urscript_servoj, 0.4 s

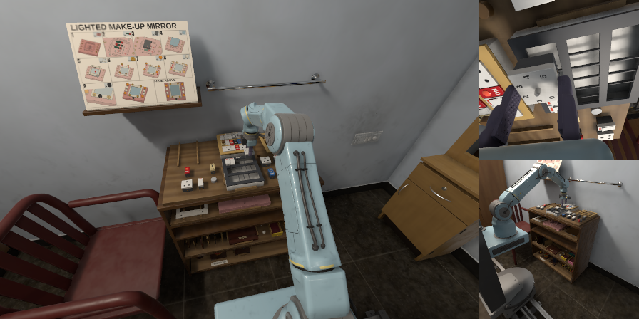R joints 5 49 8 66 -29 78 -109, 702 -9 897, 0 1 -100, -100 -1 0, 44. Torso joints 439. Base. Head -11 40. Camera 24 169 1437, 76 -14 -64, -19 -98 0
servoj([0.0890, 0.8572, 0.1475, 1.1442, -0.4976, 1.3528, -1.9074])
rq_move(101)
set_torso([0.439])
set_base([0.000, 0.000, 0.0000])
set_head([-0.1864, 0.6941])

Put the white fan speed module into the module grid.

servoj([0.0899, 0.8846, 0.1509, 1.1826, -0.4792, 1.2720, -1.8697])
rq_move(130)
set_base([0.000, 0.000, 0.0001])
set_head([-0.1891, 0.6941])
